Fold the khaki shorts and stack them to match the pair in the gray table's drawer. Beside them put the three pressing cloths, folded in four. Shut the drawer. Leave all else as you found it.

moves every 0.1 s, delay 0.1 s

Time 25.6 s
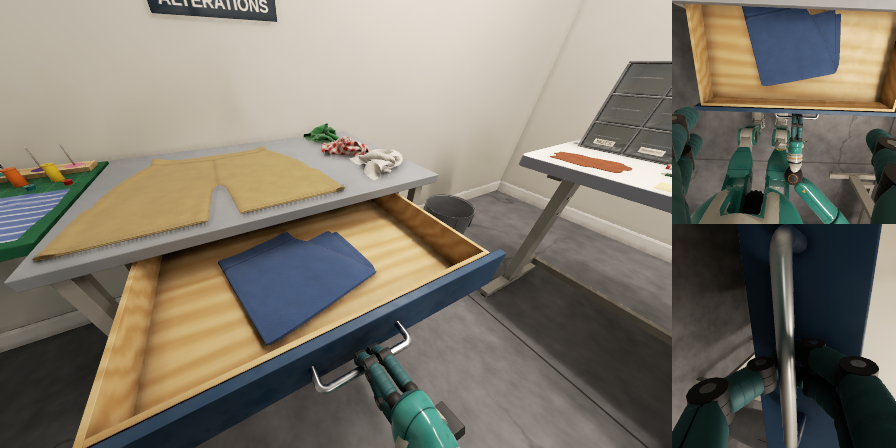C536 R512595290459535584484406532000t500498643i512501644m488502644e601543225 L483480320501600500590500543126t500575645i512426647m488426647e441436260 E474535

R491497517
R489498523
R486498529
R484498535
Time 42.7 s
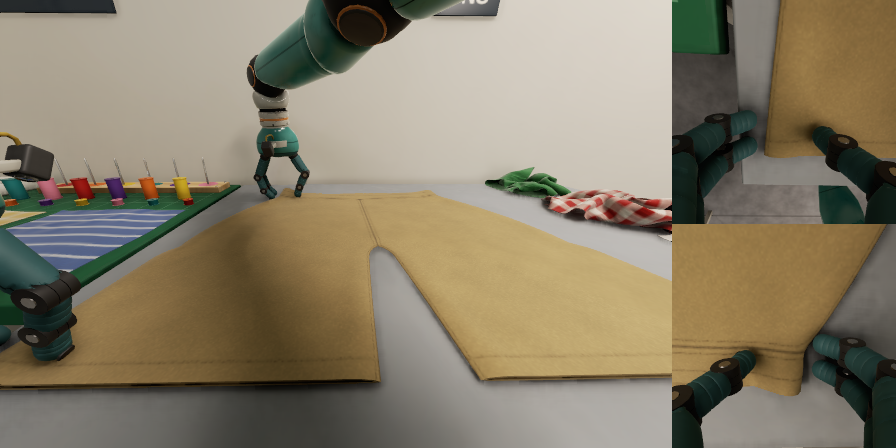C523 R469537384502599514400502498044t500469646i512530646m488530647e508472313 L442536279503600501600497502043t500531646i512471646m488471646e374480242 E480523

Rt500508498i500495499m500494498e509505506 Lt500494499i500504500m500504500
Rt500512497i500492499m500491498 Lt500490498i500507499m500507499
Rt500511497i500491498m500491498e504503504 Lt500490498i500508499m500507499
Rt500506499i500494500m500494500 Lt500502501i500499501m500499501
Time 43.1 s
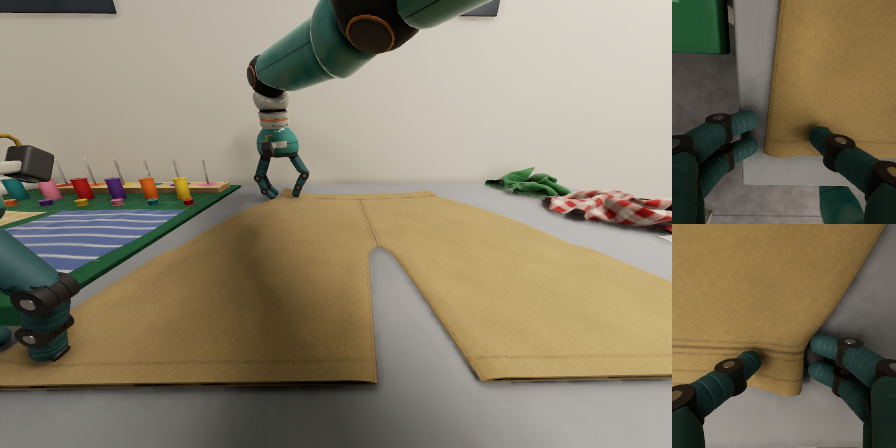C523 R469537384502599514400502498030t500477644i512526645m488524645e511473315 L442536279503600501600497502034t500525644i512474646m488474646e374480242 E480523

Lt500506501i500496501
Rt500499501m500500501 Lt500508502i500494502m500495502
Ri500500501 Lt500504501i500496501m500497501
Rt500496502i500502501m500503501 Li500497502m500497502
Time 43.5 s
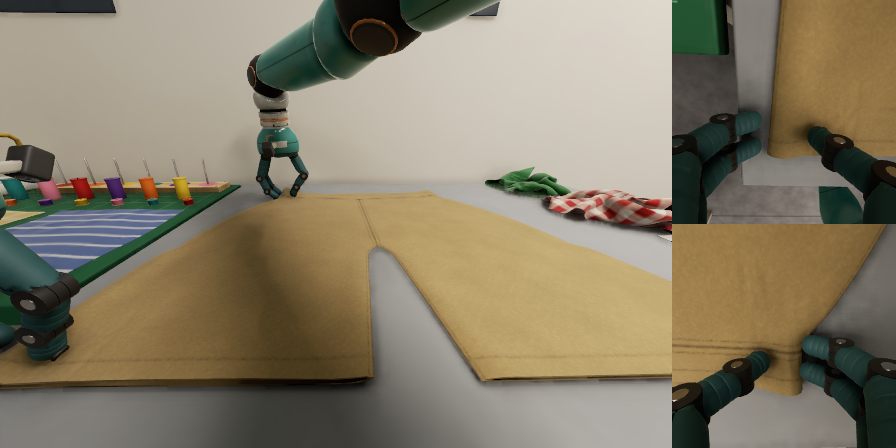C523 R469537384502599514400503498024t500480643i512522646m488520645e511473315 L442536279503600501600497502038t500529645i512475646m488474646e374480242 E480523

Rt500494502i500504501m500505501e503502502
Rt500493502m500506501 Lt500500501i500496502
Ri500504501 L500504499499500499500
Ri500504500 Lt500499500
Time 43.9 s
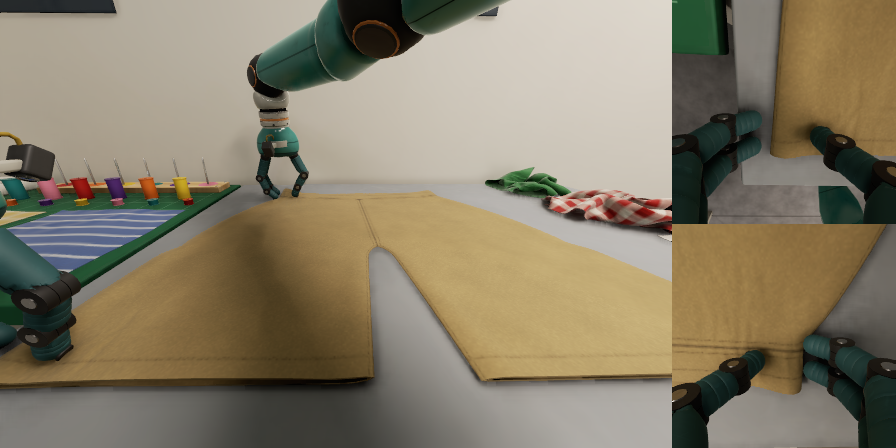C523 R469537384502599514400502498033t500475645i512524646m488525646e512473316 L442536279503600501600497502038t500529646i512475647m488474646e374480242 E480523

Rt500501500i500502501m500499500 Lt500497499i500501500m500501500
Rt500501500 Lt500493498i500504499m500504499
Rt500503499i500499500m500498500 Lt500489497i500508498m500508498
Rt500511497i500492498m500492498 Lt500483495i500513497m500513497
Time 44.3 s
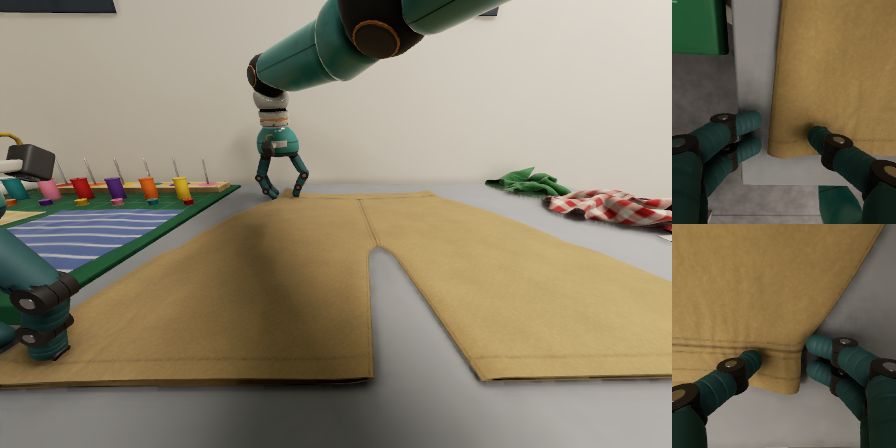C523 R469537384502599514400502498034t500474646i512525646m488525646e512473316 L442536279503600500600496502032t500525645i512476646m488475646e374480242 E480523

Rt500518494i500487496m500487496 Lt500483494i500515496m500514496
Ri500487497 Lt500491498i500508499m500508499
Rt500508498i500493499m500494499 L500501500t500500501i500501501m500501501
Rt500497503i500501502m500501502 Lt500503502m500498502
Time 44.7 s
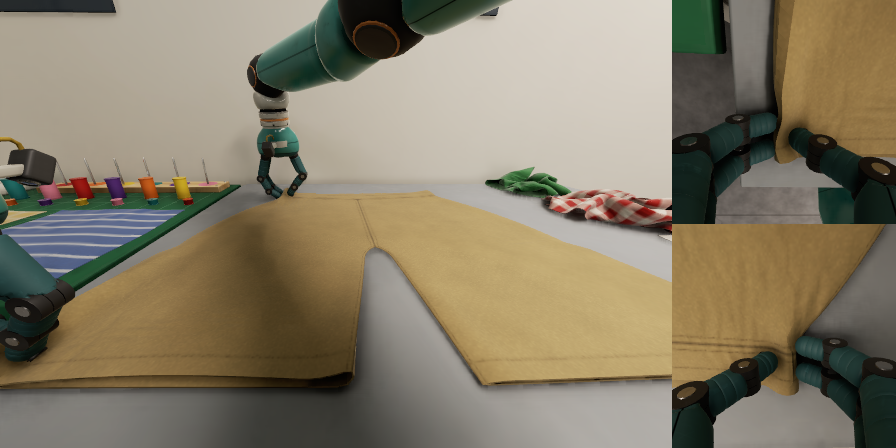C523 R469537384502599514400502498006t500490640i512514644m488514643e512474316 L442537279504600500600496502008t500512642i512487643m488487643e374481242 E480523

Rt500494504 Lt500503502i500498502
Rt500492503i500504502m500504502 Lt500505502i500496502m500496502
Rt500492502i500505501m500505501 Lt500507502i500493502m500493502
Rt500492502i500505501m500505501 Lt500507502i500492502m500493502
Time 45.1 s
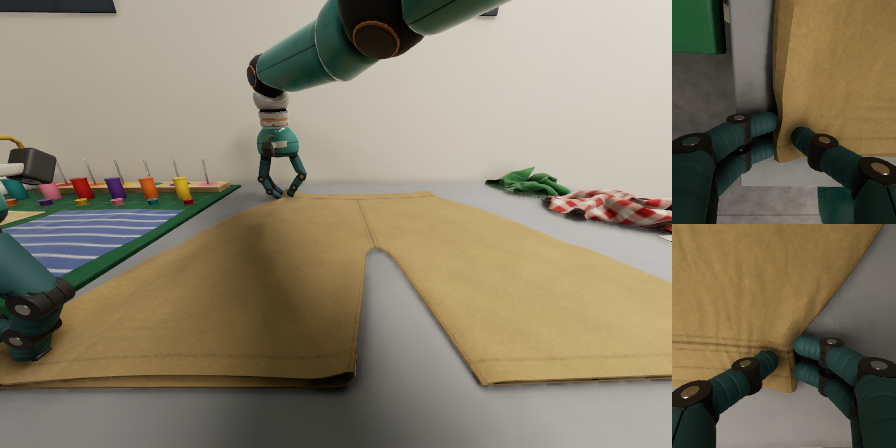C523 R469537384502599514400503498014t500485644i512516646m488516646e512474316 L442537279504600500600496502012t500515643i512487645m488486645e374480242 E480523

Rt500493502i500505501 Lt500507502i500492502m500492502
Ri500504501 Lt500506502i500492502m500493502
Rt500501500i500499500m500499500 Lt500500501i500498501m500498501
Rt500506498i500496499m500496499 Lt500495499i500502500m500502500
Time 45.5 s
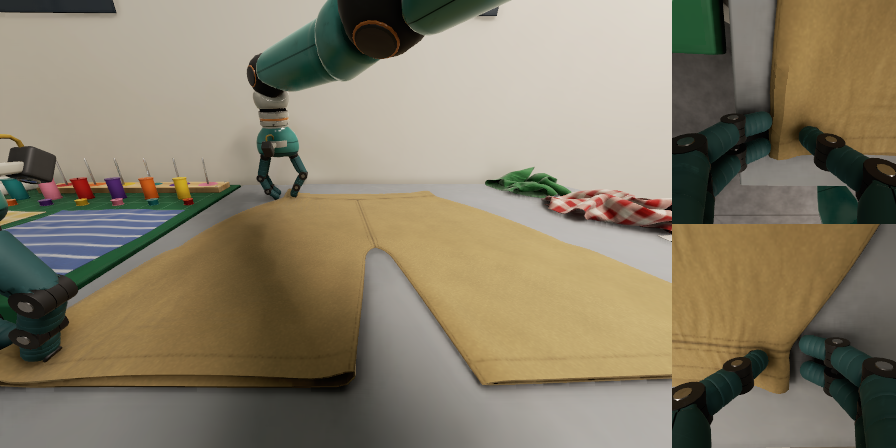C523 R469537384502599514400502498024t500479646i512520646m488520646e512473316 L442536279505600500600495502022t500521645i512482645m488482645e374480242 E480523

Rt500508498i500494499m500495499 Lt500491497i500506499m500505499
Rt500499500i500500501m500500501 Lt500491497i500507499m500506499
Rt500499500i500500501m500500501 Lt500489495i500510497m500509497
Rt500504499i500497499m500496499 Lt500492497m500507498
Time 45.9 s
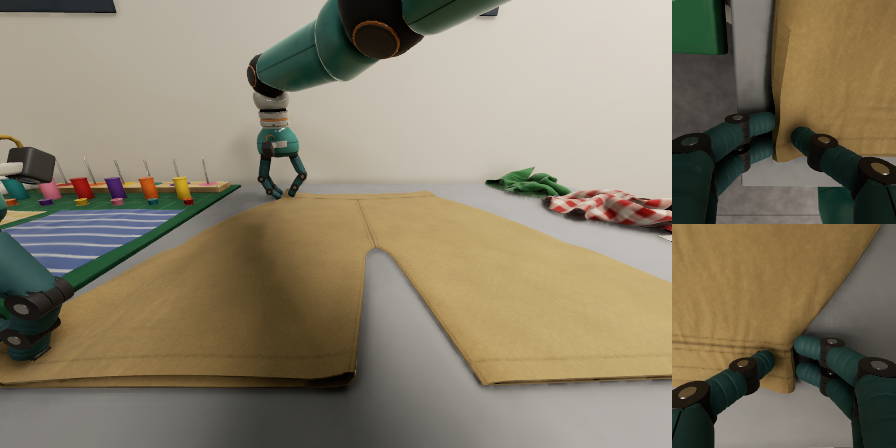C523 R469537384502599514400503498017t500483644i512516646m488518646e512473316 L442537279504600500600496502009t500513643i512488644m488487644e374480242 E480523

Rt500511497i500493498m500491497 Lt500490496i500508497m500508497
Rt500507498i500495498m500494498 Lt500491497i500507498m500507498
Rt500507497i500494498m500494498 Lt500485493i500511496m500512496
Rt500504499i500495499m500496499 Lt500484493i500511496m500513496
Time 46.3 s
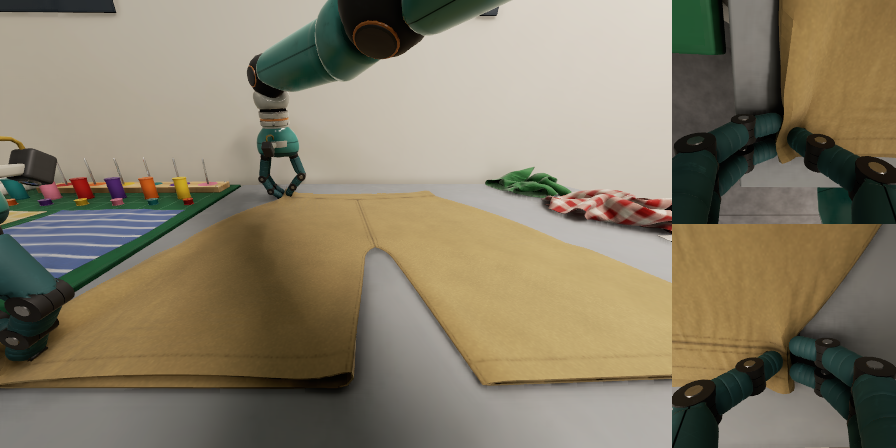C523 R469537384502599514400502498003t500491642i512512644m488511644e512474316 L442537279505600500600495502002t500510642i512492643m488491643e374481242 E480523

Rt500506499i500494499m500495499 Lt500482492i500513495m500513495
Rt500505499i500494499m500495499 Lm500512495
R501501500t500507498i500493498m500494499 Lt500482490i500514494m500513494
Rt500508497i500492497m500493498 Lt500481490i500515493m500514494
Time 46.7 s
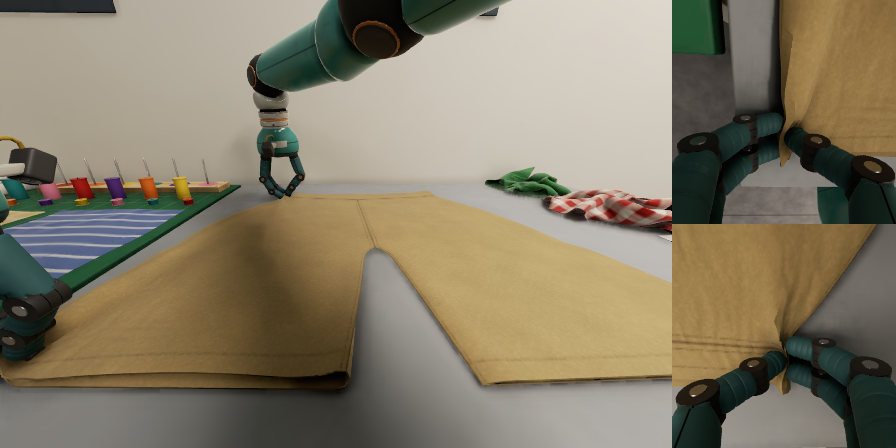C523 R469537384502599514400502498000t500493642i512509645m488509644e513474316 L442537279505600500600495502000t500509642i512492644m488492644e374481242 E480523

Rt500509496i500491497m500492497
Rt500510496m500491497
Rt500511495i500490496
Ri500489495m500490496 Li500516493
Rt500512494i500488495m500489495 Lm500514493
Rt500513493
Ri500487495m500488495
Rt500514493 Lt500480489
Lm500515493
Rt500515492i500487494m500488494
R500498501i500486494m500487494 L500499499
R501494501500500501500t500516492 L501494499500500502500
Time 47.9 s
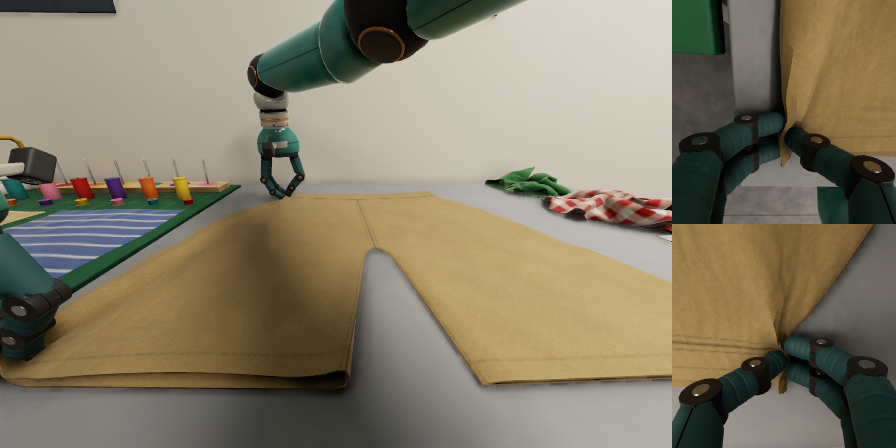C523 R469537384502599514400503498000t500494643i512509646m488508645e513474316 L442537279505600500600495502000t500509642i512492644m488493644e374480242 E480523

R502492500500499502500t500516491 L503490500
R503492500500500502500t500518490i500484492m500485493 L504488501500500502500
R503491500500500502500t500520488i500482491m500483492 L503487500500500503500
R503490500500500502500 L504486500
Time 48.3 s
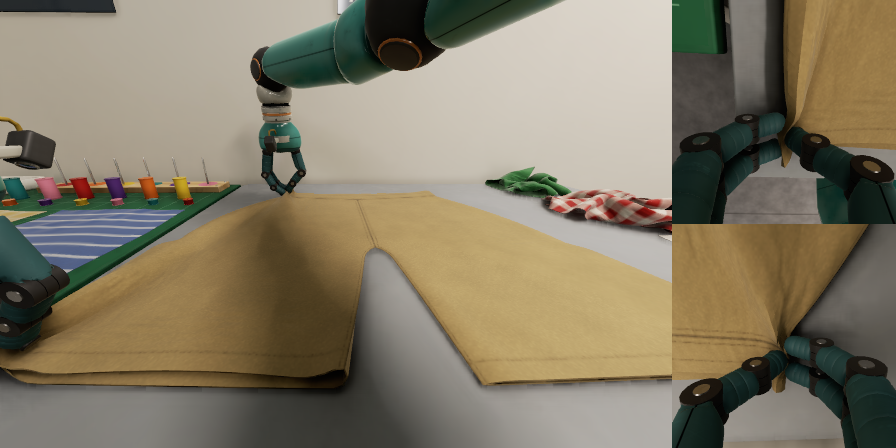C523 R470533384500599514400500498000t500494643i512509646m488508645e521475320 L443532279502600500600498502000t500509643i512493644m488493644e376478245 E480523

R504490500500500502500t500521488i500481491 L506485501500500501500
R505489500 L509484501
R507489501m500482492 L510483501500500501500
R507488500m500482491 L511482500
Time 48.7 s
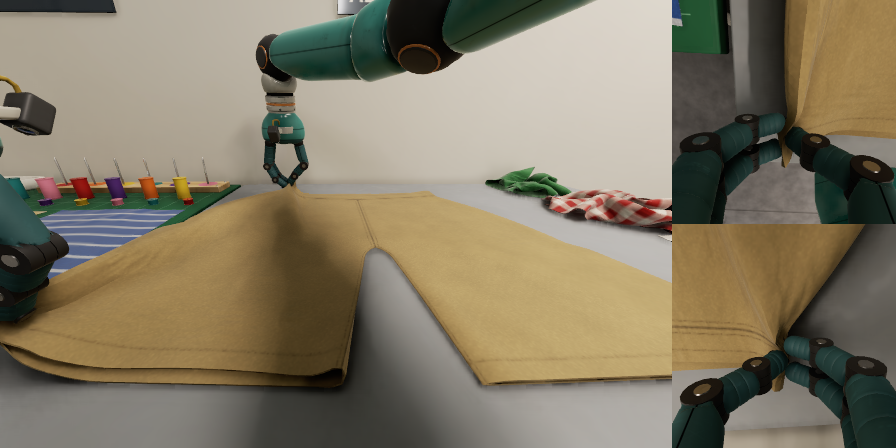C523 R472529384498599514400498498000t500494643i512508646m488508645e526475323 L446525279500600500600500502000t500508643i512493644m488493644e378475250 E480523

R508488500e511494506 L511481501
R508488501t500521487 L512480501e509487514
R508488501 L512480501
R508488500 L512481501
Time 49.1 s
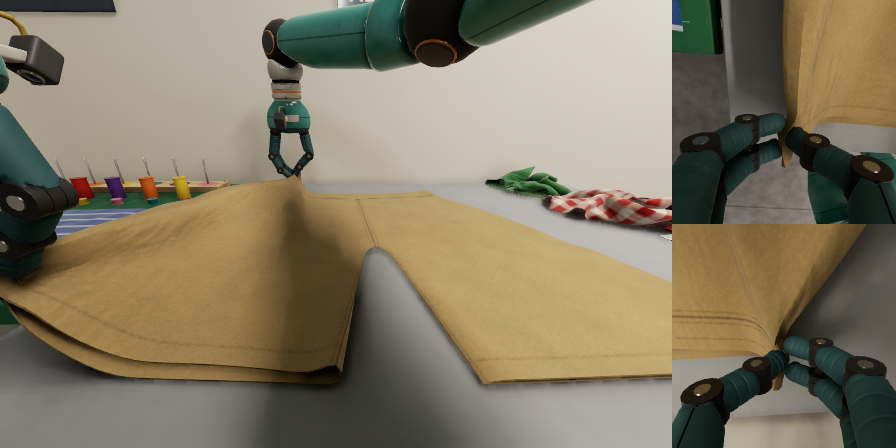C523 R476523384498599514400498498000t500494643i512508646m488508645e531473325 L451517280499600501600501502000t500508643i512493644m488493644e382470257 E480523

R508488500 L513482502e511485513
R509488501 L514482502e510478512
R509488501501501501500 L515482501500501500500e511479512
R510490501502502501500 L517483502500502500500e514485514
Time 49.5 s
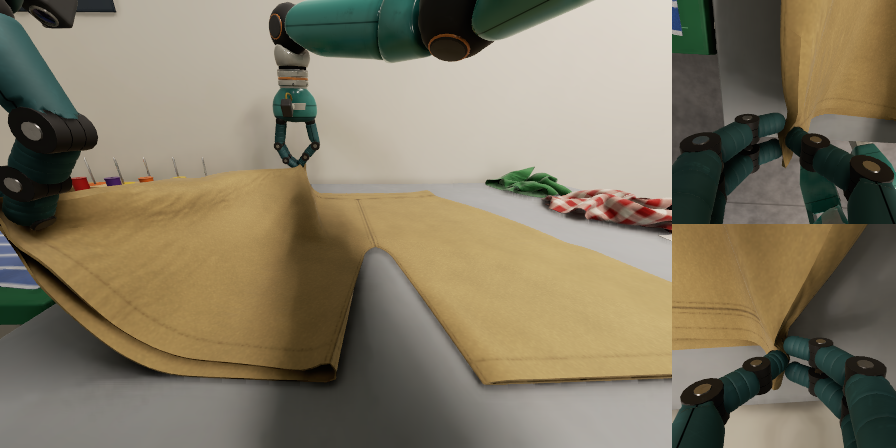C523 R479518384498599514400498498000t500494643i512508646m488508645e536471326 L457509280499600501600501501000t500508643i512493644m488493644e387462262 E480523

R511490501503503501500 L519483502499503500500e517489516
R512490501503503500500 L521484502499503499500e516486514
R513491501503503500500 L521485502500503499500e518479512
R512490502503503501500 L521484502501503500500e519479512
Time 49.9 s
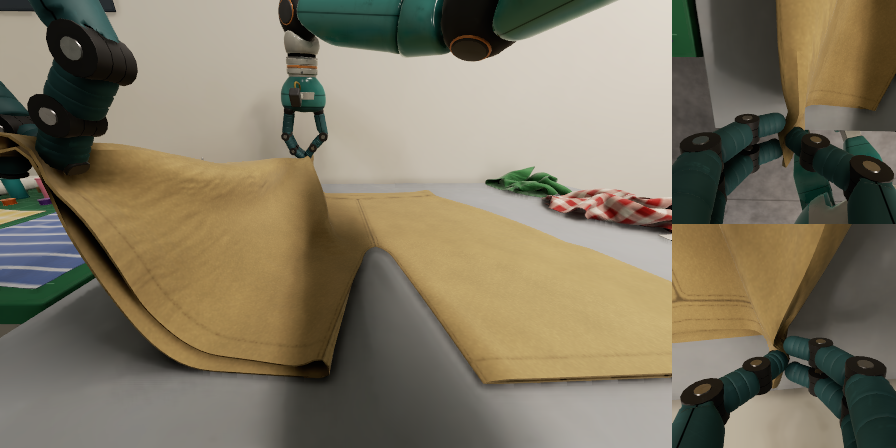C523 R484513385498598519400497502000t500494643i512508646m488508645e543471328 L466501281500600500600500497000t500508643i512493644m488493644e394455268 E480523

R513491502503504501500 L521484502500503500500e520483512
R513490501504504501500 L521484503500503500500
R509493501 L516489502500503500500
R505497501501501500500 L508495501
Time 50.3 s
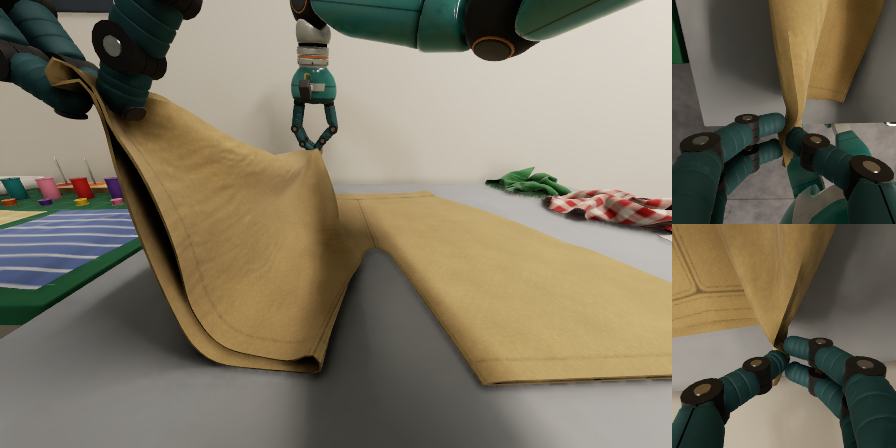C523 R490510385497597524400495507000t500494643i512508646m488508645e550471328 L475495282499600500600501492000t500508643i512493644m488493644e402450273 E480523

hold
hold
hold
hold
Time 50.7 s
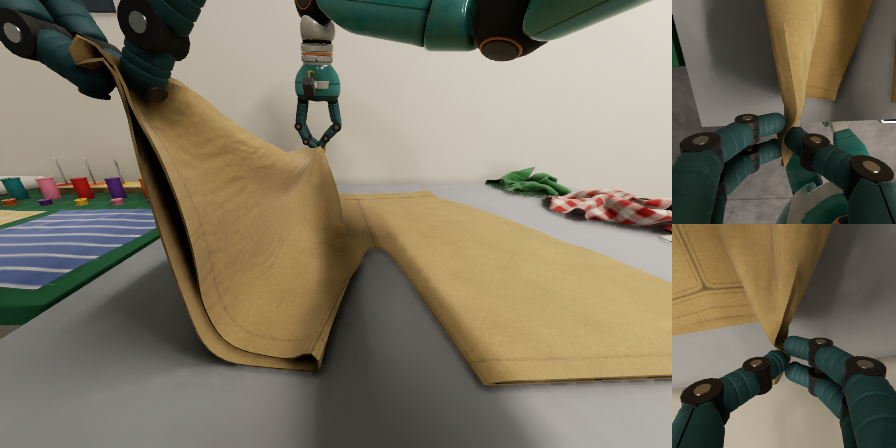C523 R490509386497597525400495508000t500494643i512508646m488508645e550471328 L476494282499600500600501492000t500508643i512493644m488493644e403450274 E480523

hold
hold
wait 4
B498498501
B497494502
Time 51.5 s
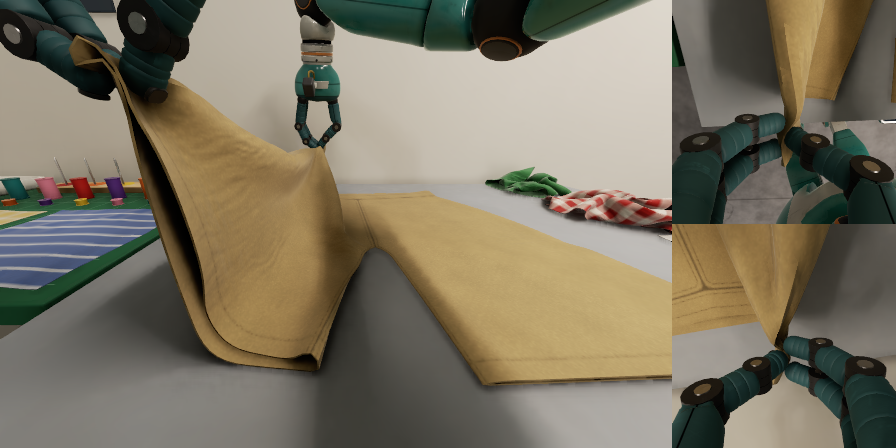C523 R490509386497597525400495508000t500494643i512508646m488508645e550471328 L476494282499600500600501492000t500508643i512493644m488493644e403450273 E480523

B495489504
R501500500 B494485505
B493482506
B491479507
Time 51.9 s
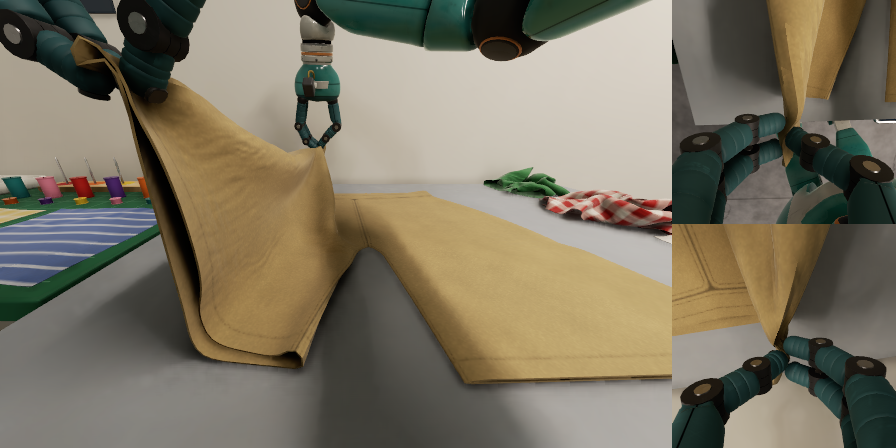C523 R490509386497597525400495508000t500494643i512508646m488508645e551471328 L476494282500600500600500492000t500508643i512493644m488493644e404450273 E480523

B490476509
B489473510
B488470510
B486468511
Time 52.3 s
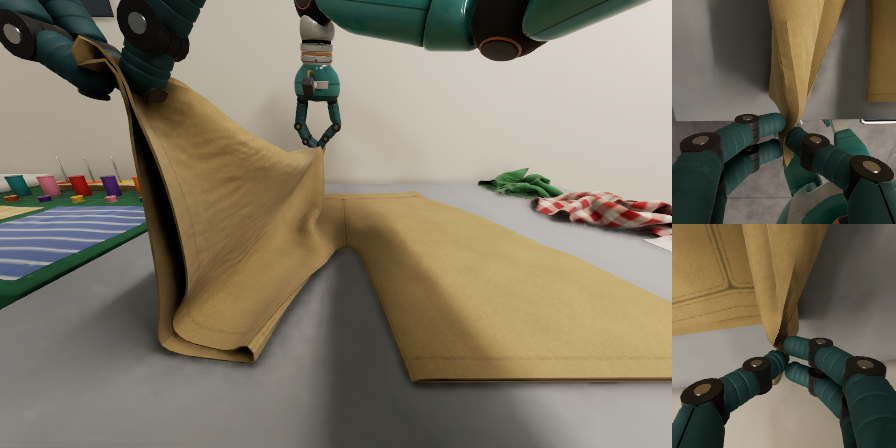C523 R490509385497597525400495508000t500494643i512508646m488508645e552471328 L476494282500600500600500492000t500508643i512493644m488493644e404450273 E480523

B486466512
B485464513
B485463513
B485462513
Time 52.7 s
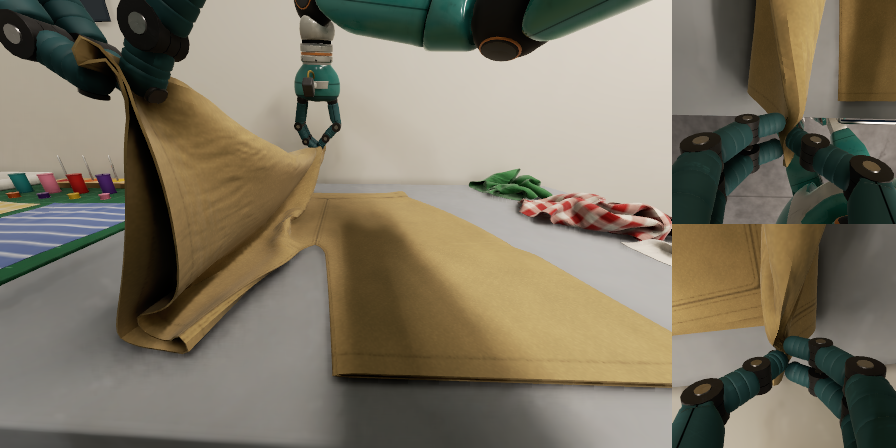C523 R490509385497597525400495508000t500494643i512508646m488508645e552471328 L476494282500600500600500492000t500508643i512493644m488493644e405450273 E480523

B484461513
B484462513
B485463513
B485463513
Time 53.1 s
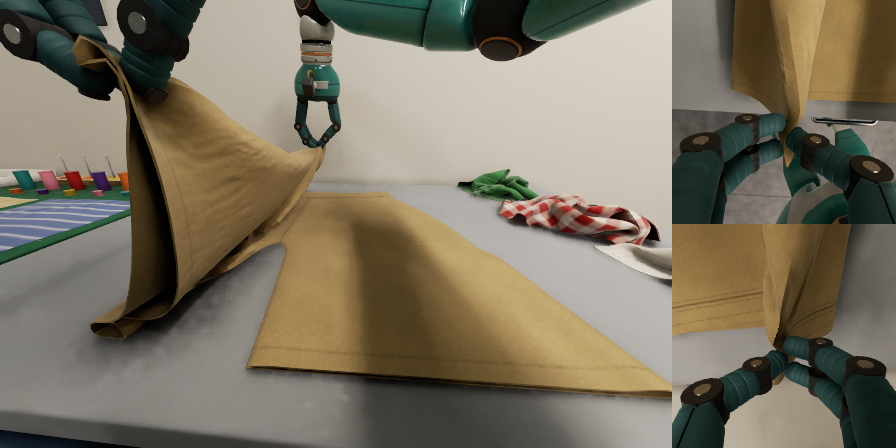C523 R490509385497597525400495508000t500494643i512508646m488508645e551471329 L476494282499600500600501492000t500508643i512493644m488493644e404450273 E480523

B485464513
B486466512
B487468511
B488470511
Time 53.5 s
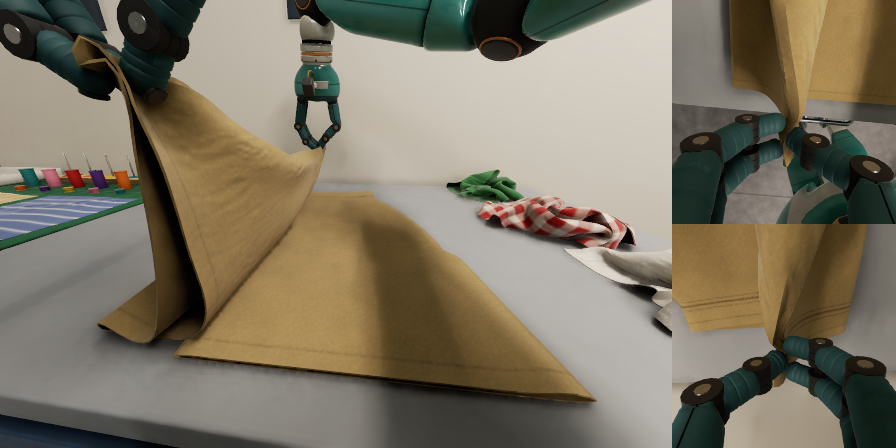C523 R490509385497597525400495508000t500494643i512508646m488508645e551471329 L476494282499600500600501492000t500508643i512493644m488493644e404450273 E480523

B489473510
B490476508
B491479507
B493483506
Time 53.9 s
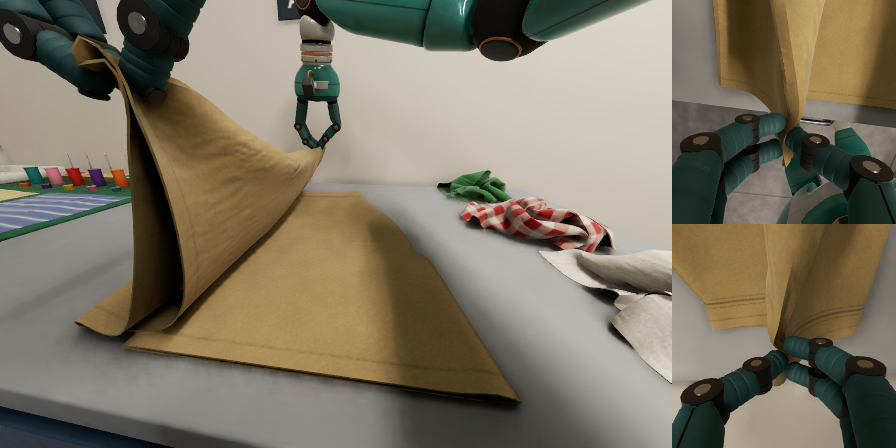C523 R490509385497597525400495508000t500494643i512508646m488508645e551471328 L476494282499600500600501492000t500508642i512493644m488493644e404450273 E480523

B494486505
B496490504
B497494502
hold
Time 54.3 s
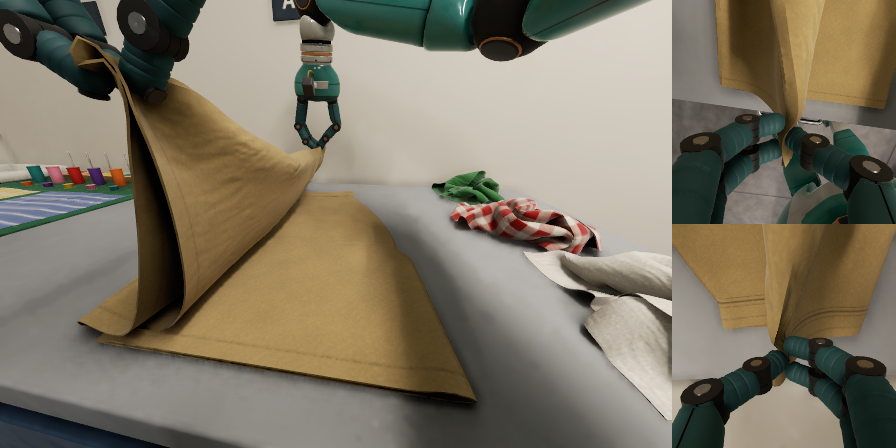C523 R490509385497597525400495508000t500494643i512508646m488508645e550471328 L476494282499600500600501492000t500508642i512493644m488493644e403450273 E480523

hold
hold
hold
hold
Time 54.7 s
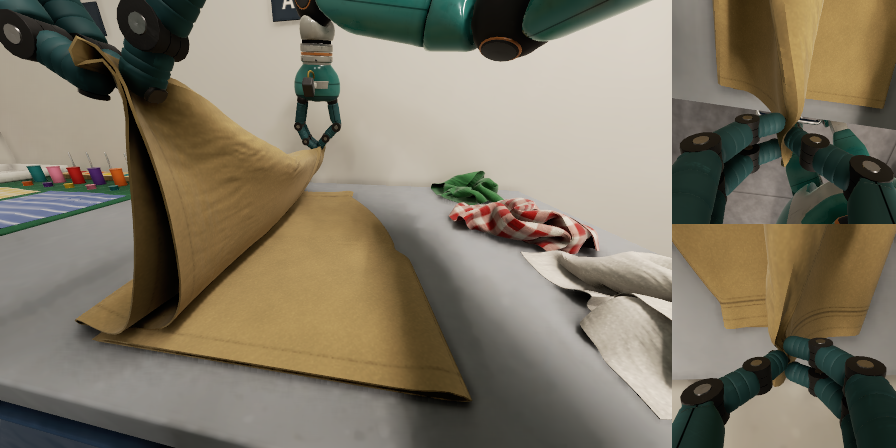C523 R490509385497597525400495508000t500494643i512508646m488508645e550471328 L476494282499600500600501492000t500508642i512493644m488493644e403450274 E480523

hold
hold
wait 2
R504504500500500501500 L510506499
R507507500500501501500 L521512498500501500500
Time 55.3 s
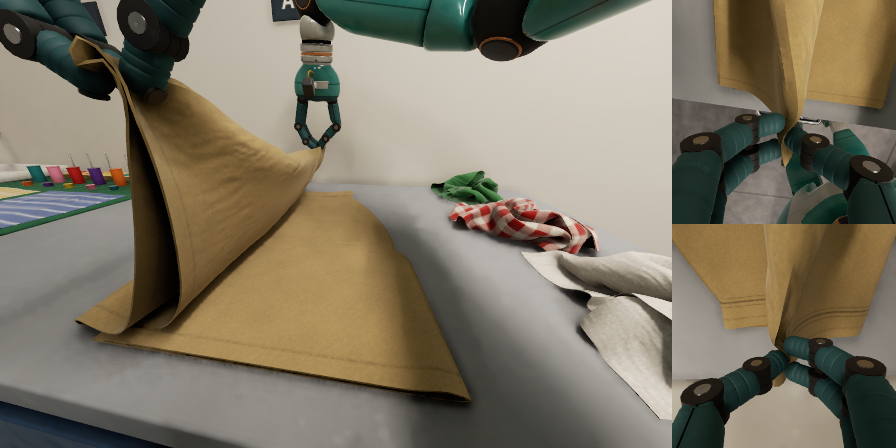C523 R490509385497597525400495508000t500494643i512508646m488508645e551471328 L476494282500600500600501492000t500508642i512493644m488493644e404450274 E480523

R509509501500501502500 L525515498
R508509501499501502500 L525515498500501500500
R508509500 L524515498
R508509500500501502500 L524514498500501499500
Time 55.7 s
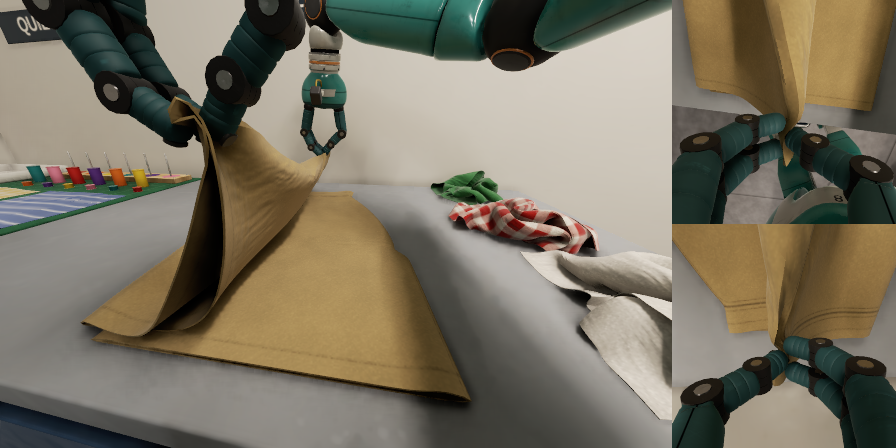C523 R494513386495597524401493509000t500494643i512508646m488508645e555474328 L487501281499600500600501490000t500508642i512493644m488493644e414453280 E480523

R508509501500501502500 L524514498500501499500
R509508501500501502500 L524515498500501500500
R508509500499501502500 L523515498500502500500
R508509500499501502500 L522515499501502500500
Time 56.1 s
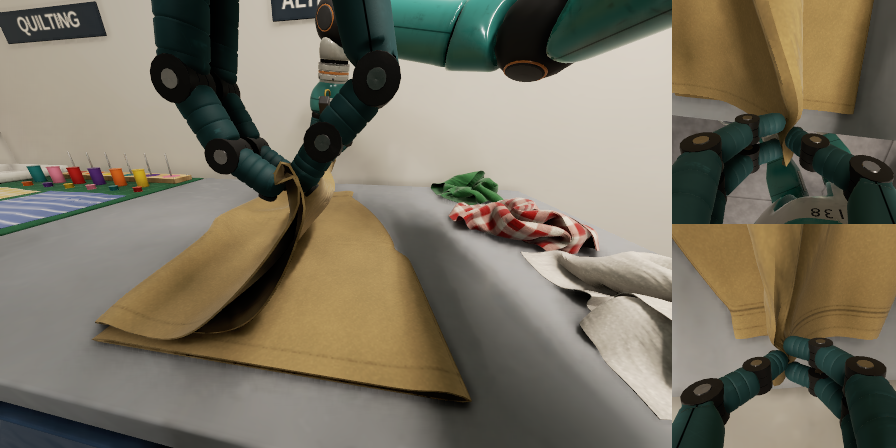C523 R497517386493597524401490511000t500494643i512508646m488508645e560477328 L497508280499600500599501489000t500508642i512493644m488493644e424456284 E480523

R508510500500501503500 L519516498501501501500
R508509500500501505500 L517517498500501502500
R508510500499501505500 L516518498500502503500
R508511500499501505500 L515518498501502503500
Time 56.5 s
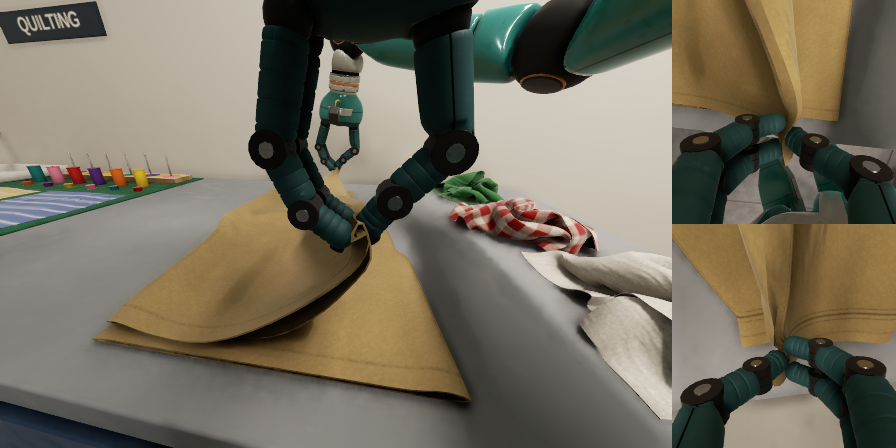C523 R501521386488597523402485512000t500494643i512508646m488508645e566481327 L506515280497600500599503486000t500508642i512493644m488493644e434460287 E480523

R507511500500501506500 L514518499501501503500
R507511500500501506500 L514518498501501503500
R507510500499500505500 L513517498501502502500
R506509500499500504500 L512516498500502502500
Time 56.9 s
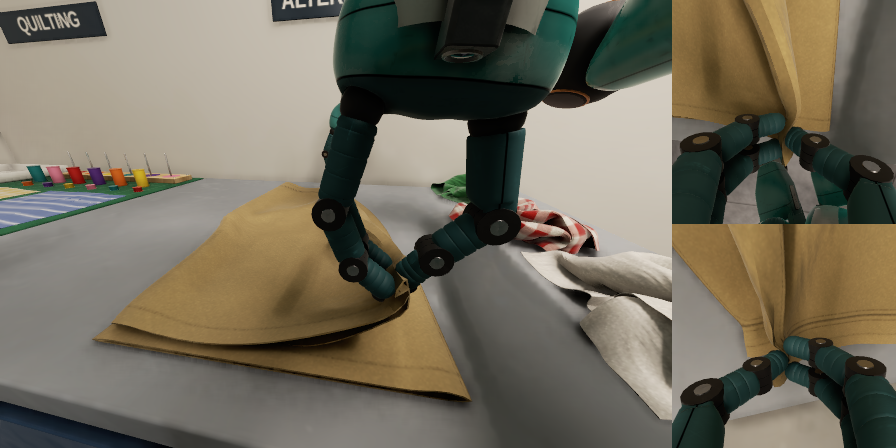C523 R504526386480595523404477514000t500495643i512508646m488508645e572485325 L512523279492600501598508484000t500508642i512493644m488493644e443463288 E480523

R504509500500501503500 L509515499
R503509500500501502500 L506513499500500501500
R502508500500500501500 L504512499
R502508500 L503511499
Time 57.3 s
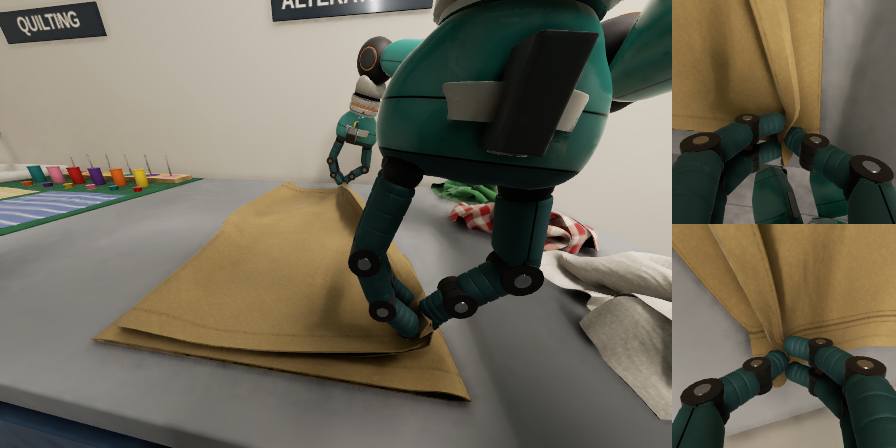C523 R505530386476595522405473515000t500495643i512508646m488508645e574487324 L515529278490599501598510483000t500508642i512493644m488493644e447466288 E480523

R501507500 L503511500
R501507500 L503510500
L502506499
hold
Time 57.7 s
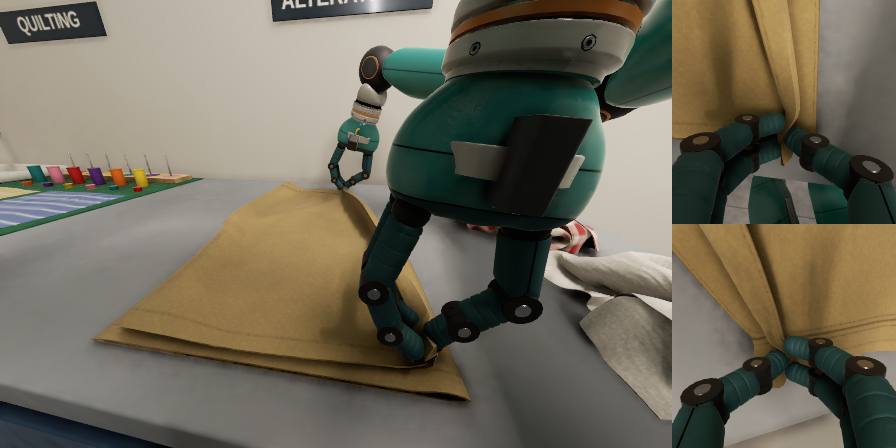C523 R506533386476595522405473514000t500495643i512508646m488508645e575488324 L517534278490599501598510483000t500508642i512493644m488493644e448468288 E480523

hold
hold
R500500499500500501500
R501501499501500504500 L500500499501500503500
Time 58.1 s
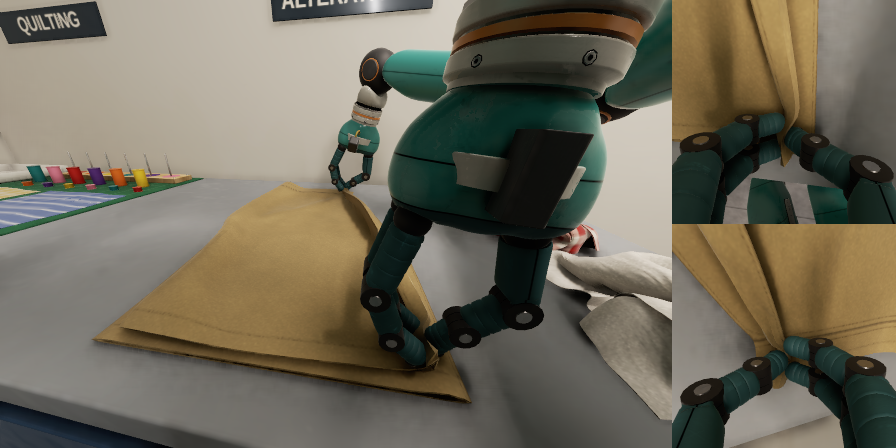C523 R506533385476594522405472514000t500495643i512508646m488508645e575489323 L517534278490599501598510483000t500508642i512493644m488493644e448468288 E480523

R502501499501499506500 L501500498502500505500
R502500498501499508500 L503500497501500506500
R501500498502499508500 L502500497501500507500
R502500498502500507500 L502500497501500506500
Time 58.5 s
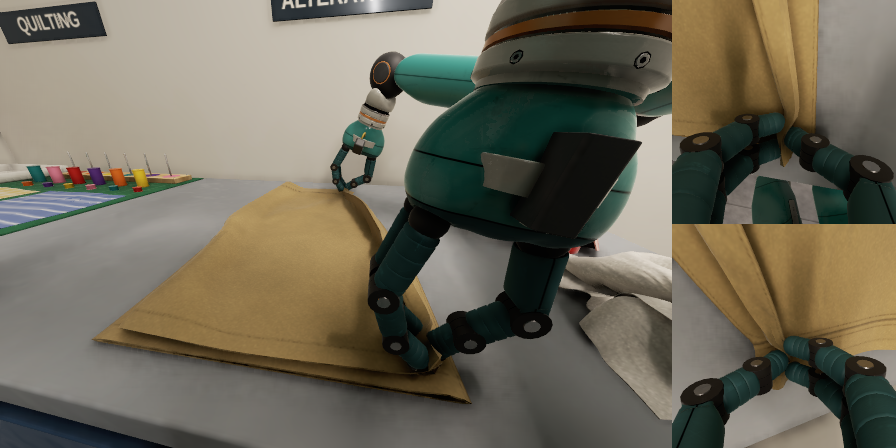C523 R506533385466591524408462513000t500495643i512508646m488508645e581491321 L517534277481598503597519483000t500508642i512493644m488493644e454467287 E480523

R501500498501500507500t500520488 L502500497501500505500
R501500499501499505500t500512493i500489494m500489494 L502500498501500504500t500488494i500509496m500508497
R502500499t500496500i500502499m500503499 L501500499t500502500i500496500m500496501
R502499499t500485502i500512501m500512501 L501500499t500513502i500487502m500487502
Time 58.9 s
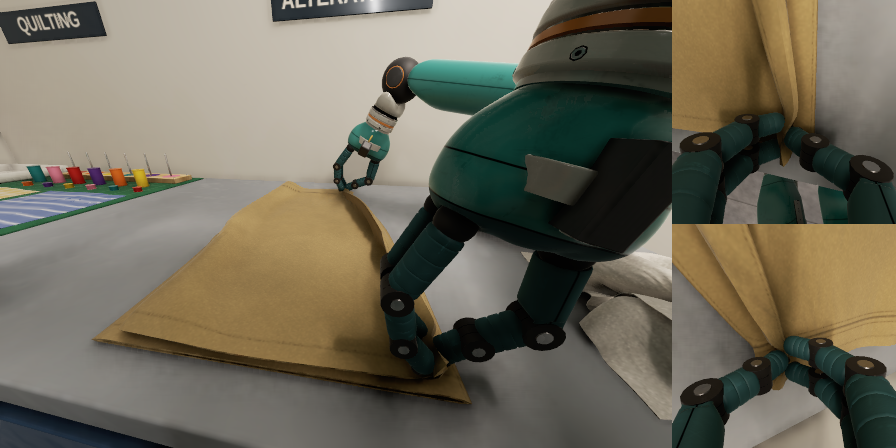C523 R507533384459588525411456511000t500494643i512508645m488508645e584493319 L518534277476597505595525484000t500509643i512492644m488492644e458466287 E480523

Rt500482503i500514501m500514501 L502500499t500515503i500486502m500486502
R501500500m500512502 L502499500t500513503i500488502m500488502
R502500500t500494501i500505501m500505501 L502499500t500505501i500495501m500495501
R503500500 L502500500
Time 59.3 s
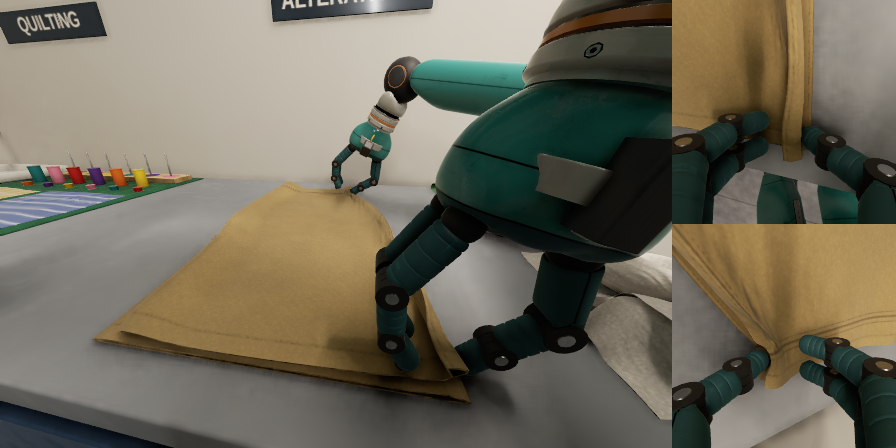C523 R507533384459588525411456511027t500477645i512521646m488521647e585493319 L518534276476597505595525484027t500523646i512479646m488479647e459466287 E480523

R503500499t500498500i500502500m500502500 L503500500t500501500i500498500m500498500
R505499499 L506499499
R508499499t500499500 L508498499
R510499498 L509499499
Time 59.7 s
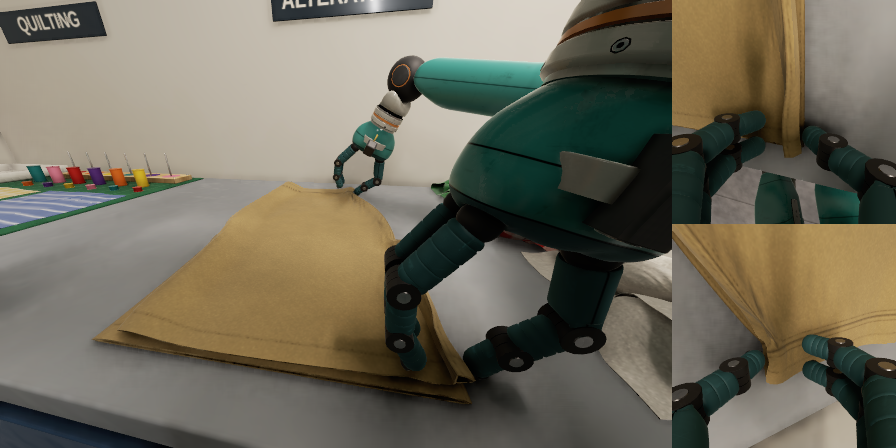C523 R510533384459588525411456511030t500476645i512523646m488523647e587492318 L521533276476597505595525484030t500524646i512477646m488477647e462466286 E480523

R510499498 L510499498
R510498498 L510499498
R510498498 L510498498
R510496498e509494498 L509497498
